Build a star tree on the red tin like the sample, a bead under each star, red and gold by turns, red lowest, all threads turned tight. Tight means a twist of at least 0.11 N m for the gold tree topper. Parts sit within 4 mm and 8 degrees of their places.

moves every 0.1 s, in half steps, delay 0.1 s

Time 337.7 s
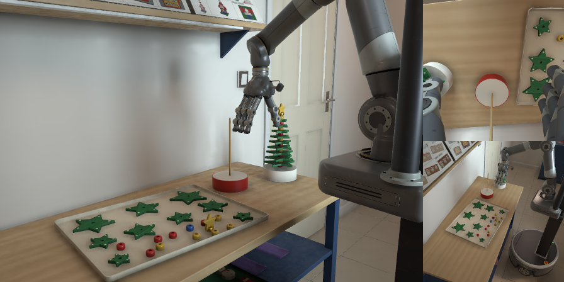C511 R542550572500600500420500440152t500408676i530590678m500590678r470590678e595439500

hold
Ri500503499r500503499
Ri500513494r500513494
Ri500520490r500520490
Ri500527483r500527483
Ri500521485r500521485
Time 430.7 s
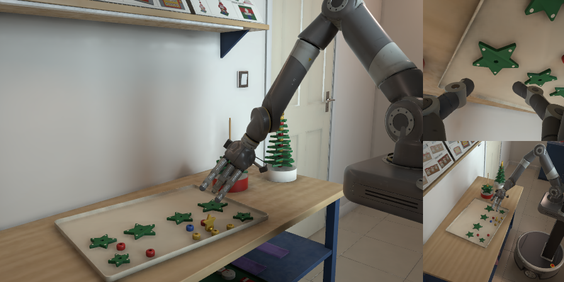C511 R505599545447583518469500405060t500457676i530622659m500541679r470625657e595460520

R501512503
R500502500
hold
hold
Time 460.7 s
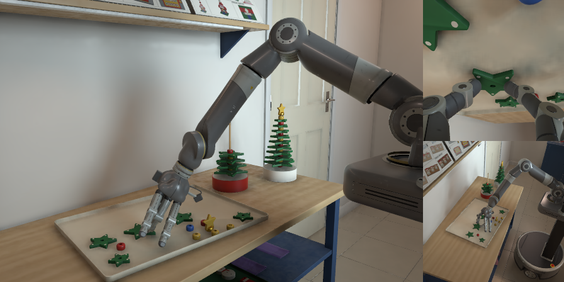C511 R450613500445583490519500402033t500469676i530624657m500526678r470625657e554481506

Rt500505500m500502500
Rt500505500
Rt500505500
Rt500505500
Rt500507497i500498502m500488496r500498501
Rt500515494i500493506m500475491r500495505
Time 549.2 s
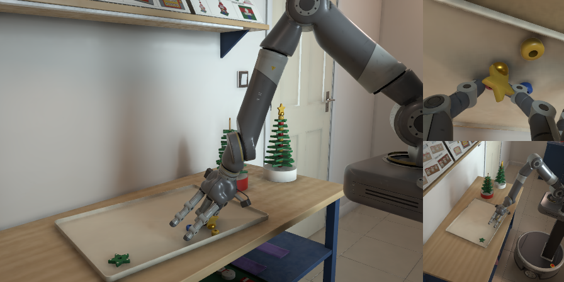C511 R493614510463588529439501420019t500475677i530624657m500517679r470622660e560463486

Rt500511496i500492506r500493506
Ri500492506r500493505
Ri500492506r500493505
Rt500510497i500492505m500488495r500493505e496500489
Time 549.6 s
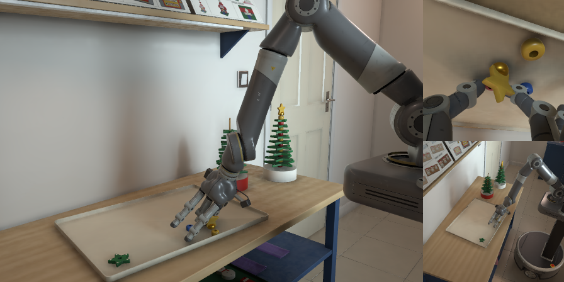C511 R493614510463588529439501420017t500475676i530616664m500515677r470614666e560463486

Ri500492505r500493505e491500473
Ri500492505e490500466
Ri500492505r500499501e490502466
R500502500e491502467
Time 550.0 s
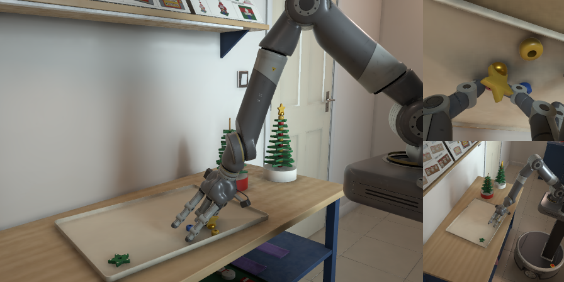C511 R493614509463588528440500420017t500475676i530609668m500515677r470607671e558463481

Ri500492505e491502469
Re491504469
Rt500510497i500492505e490504471
Re491504472
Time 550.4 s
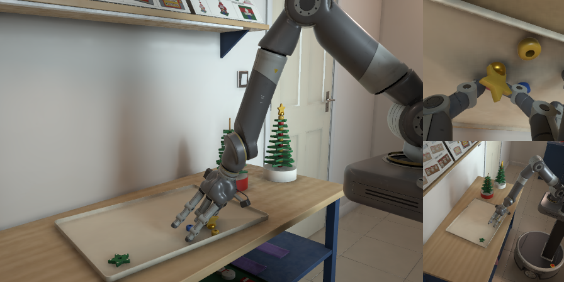C511 R492614509463589527440499420017t500475676i530607670m500516677r470606672e557463476

R501504503503500499500e491506472
Ri500492505e492506470
Re490506471
R503500504e492504470
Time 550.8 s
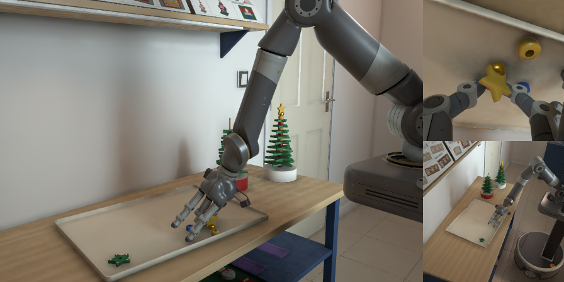C511 R492614509462589527440499420017t500476676i530607670m500516677r470606672e556463472

R499488506i500494503e500496467
R495470511
R493446519t500508497i500496502m500489496
R497432530t500505498i500496502m500494498
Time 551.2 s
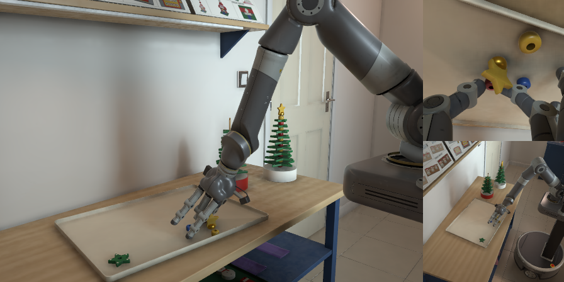C511 R492611510463588528440500420017t500476676i530601674m500516677r470606672e557462468

R503422544i500497501r500503498
R509420555500502500500t500506498m500492497
R514422564500504500500i500498500m500490497
R516426568t500507498m500489496r500501499
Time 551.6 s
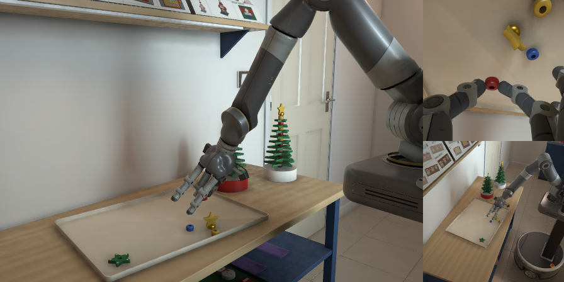C511 R492594519463588528440500420017t500476675i530597675m500517678r470607671e567453467

R518428569500504500500t500508497i500499501m500487495
R522428570t500509497i500499501m500486495
R520430569501504498500
R521432572501506498500t500508498m500488496
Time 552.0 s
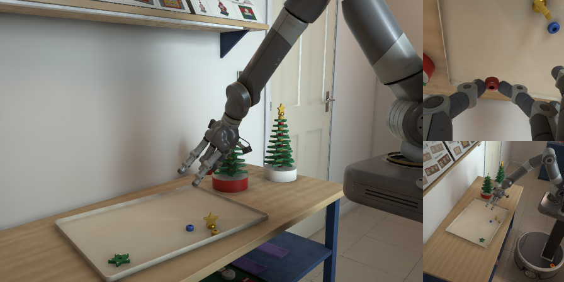C511 R497578534463588529438500422017t500476675i530596676m500516678r470604673e578447471

R523434573500506500500t500509497m500486495
R524432576
R524432576500504500500t500508497m500487495e520492510
R523436573500506500500t500509497m500486494e514494509
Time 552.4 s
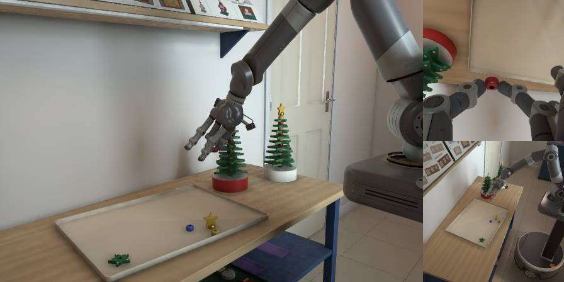C511 R502562550464588530435500424017t500476675i530595676m500516678r470603673e585444475

R521438572500506500500
R525438578t500507498m500488496
R526440581501504498500t500505499m500493498
R524442580503506499500t500504499i500502499r500506496
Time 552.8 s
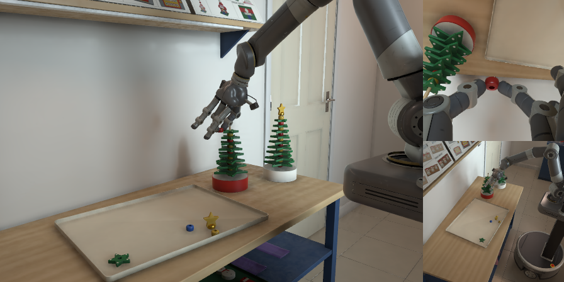C511 R507548567465588531433500426017t500476675i530595676m500516678r470603673e588443478

R525448583i500503498m500494498
R526454585500504500500i500505498r500507495
R525470587i500505498
R523486586t500504499i500504498r500507496
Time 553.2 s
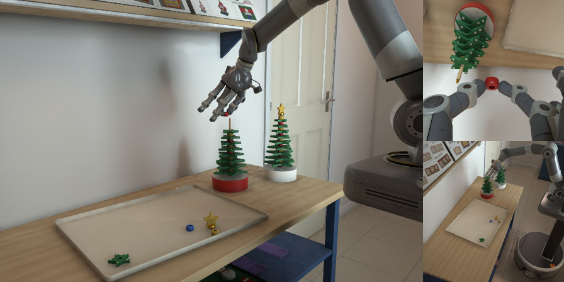C511 R513536585467588533430500428018t500476676i530598675m500517678r470605672e588444484

R519496576502502501500m500493497
R515504561e483520532
R510512538r500500499
R506516520m500494498r500497502
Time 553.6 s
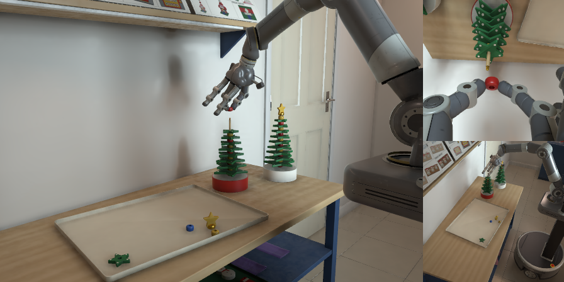C511 R517535602467589533429500429018t500475676i530602673m500517678r470611668e584449494

R505510509r500495503
Rr500495503
Rr500497502
Rr500497501
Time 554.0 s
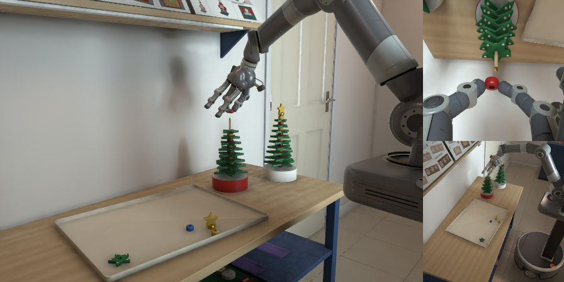C511 R518537605467588533429501429018t500475676i530602673m500517678r470606671e583450496

hold
R495500496
R494500490
hold
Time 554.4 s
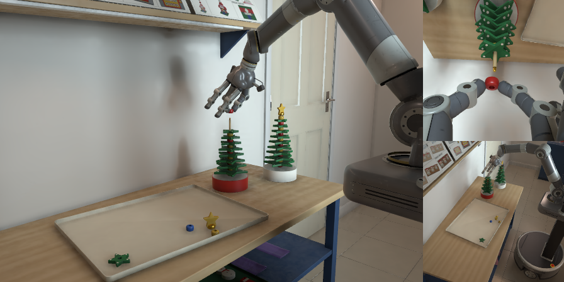C511 R518537604467588534429501429018t500475676i530602673m500517678r470603672e583450496

hold
hold
hold
R500512500
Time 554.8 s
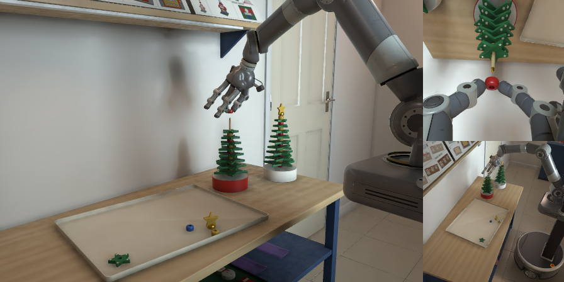C511 R517537603467588534429501429018t500475676i530602673m500517678r470603672e583450495

R500524500
R500524500
R500518500
R501514498
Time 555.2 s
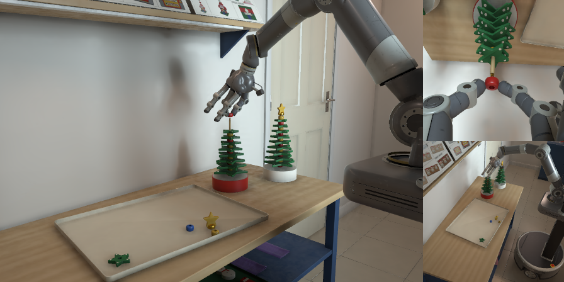C511 R517541603467588534429501429018t500475676i530602673m500517678r470603672e583450496

R500514500
R500516500
R500518500
R500528500
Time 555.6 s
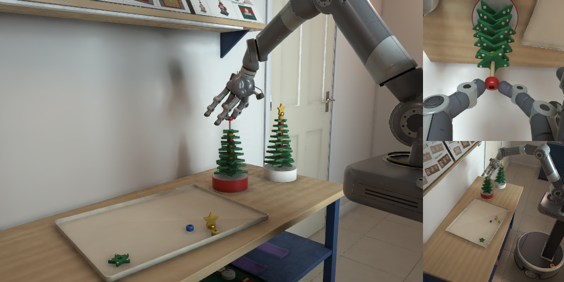C511 R517545603467588534429501429018t500475676i530602673m500517678r470603672e582451497

R502540501
R502540501
R500530500
R501516498
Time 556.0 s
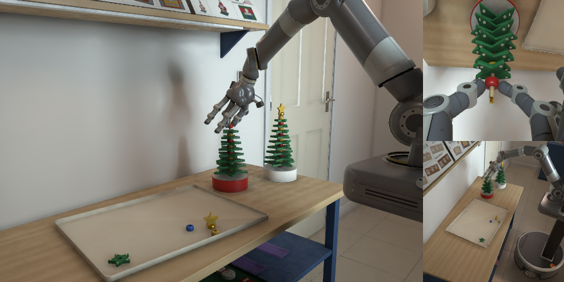C511 R517553604467588534429501429018t500475676i530602673m500517678r470603672e581453499

hold
hold
hold
R500500500t500503499m500495498
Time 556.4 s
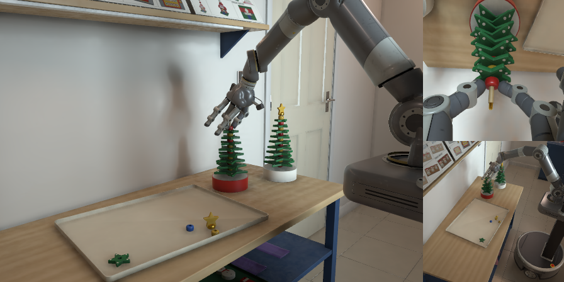C511 R517554603467588534429501429018t500475676i530602673m500517678r470603672e581453499

Rt500501500m500498500
Rt500499500m500501500
R500500500t500498500m500502500
Rt500496500m500503500
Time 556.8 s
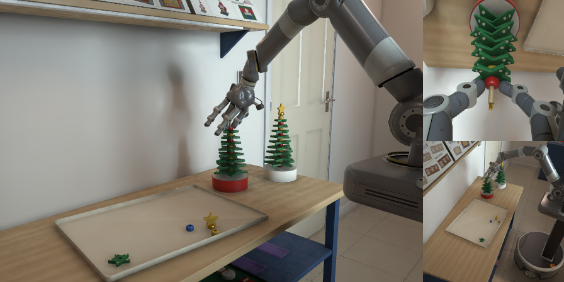C511 R517554603467588534429501429020t500475676i530602673m500518679r470603672e581453499

Rt500495500m500504500
Rt500489500i500511493m500514500r500510494
Rt500492500i500515490r500514491
Rt500496500i500515490r500514491
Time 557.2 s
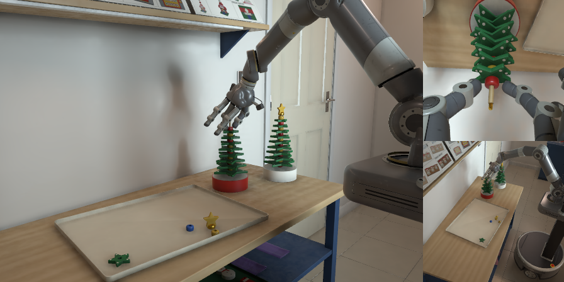C511 R517554603467588534429501429036t500467676i530607669m500527679r470608669e581453499

Ri500511492r500511492
Rt500502500i500509493m500498500r500509493
R507488495t500503500m500495499r500505496
R513470486t500501500i500504497m500498500r500503497
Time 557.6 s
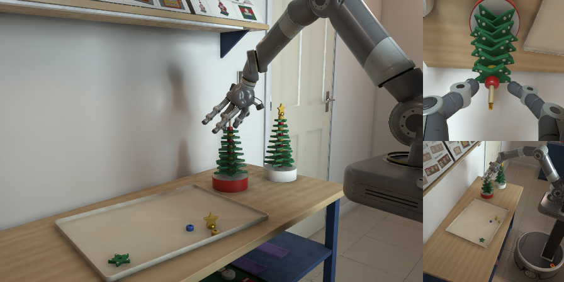C511 R518554603467588534429501429043t500466676i530622659m500532679r470623658e581453499

R531462468500496500500t500501500e529472467
R548472446498492499500m500501500r500501499
R536490424498490499500
R510506409498488499500r500505496
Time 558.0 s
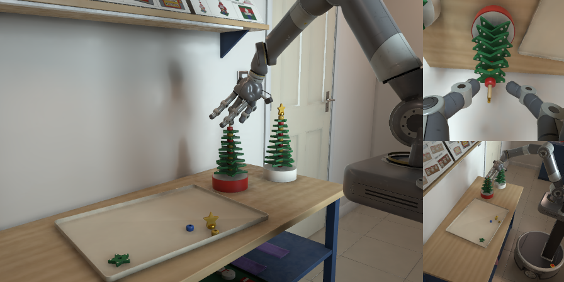C511 R525548594466588532432500427040t500467676i530625657m500530678r470622660e587447493

R480518402499486497500r500503497
R463524405497484496500r500501499
R456526410496482498500
R453528413496482498500
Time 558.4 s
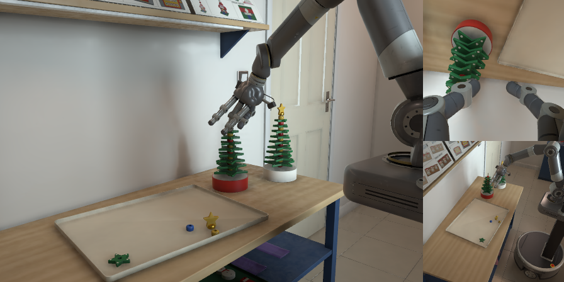C511 R520552573463589528441501419040t500467676i530625657m500530678r470625657e594442484

R448526413499480497500
R446526414499480497500e484500481
R445526416498480499500e481504484
R445528416498478499500
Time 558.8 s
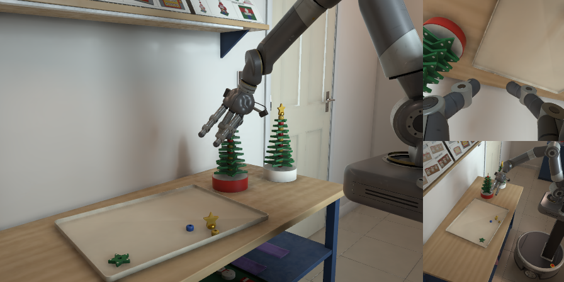C511 R508558554461590521453501411040t500467676i530625657m500530678r470625657e593441480

R443528420498476499500
R443528420499476497500
R443528420499478497500
R442528417498478499500
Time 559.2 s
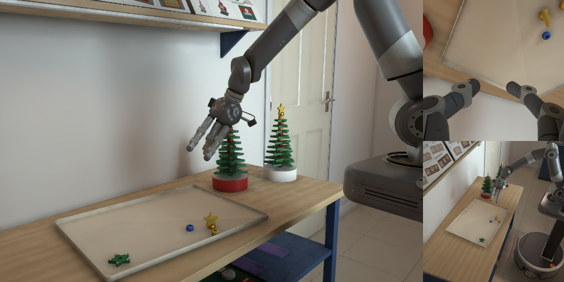C511 R496564536460590514470501405040t500467676i530625657m500530678r470625657e588443478

R444528418498476499500
R444528418498476499500e464516492
R444528418498476499500e460518487
R444526418499476497500e460520490
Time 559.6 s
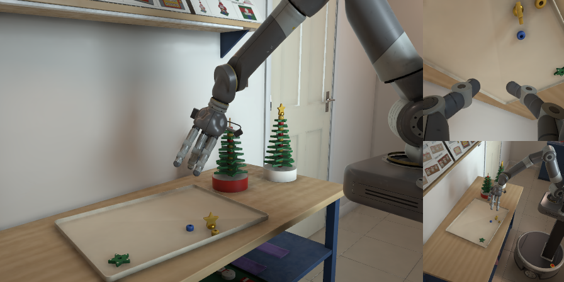C511 R483570517459591506487500401040t500467676i530625657m500530678r470625657e581446477

R443526420501478498500e460522492
R443528420500480500500e459524489
R442528417498480499500e457528488
R441528419498478499500e456530486
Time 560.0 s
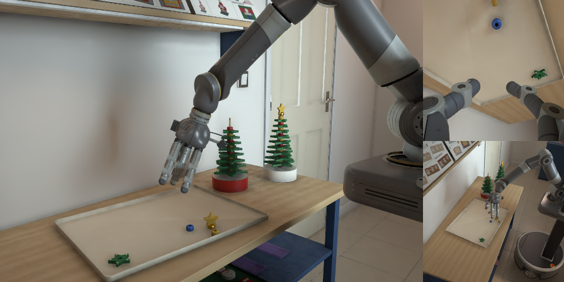C511 R470577499461592499504500400040t500467676i530625657m500530678r470625657e571451474

R443530420500480500500e455532483
R445530420500482500500e456534481
R445532420500482500500
R445536420500484500500
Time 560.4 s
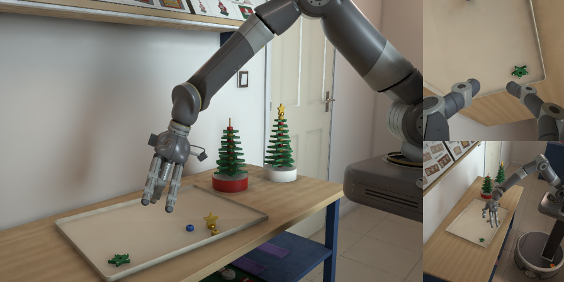C511 R457583481462592493519500402040t500467676i530625657m500530678r470625657e561458470

R447540421500486500500
R450542425500488500500
R457546437500490500500
R466550450500492500500
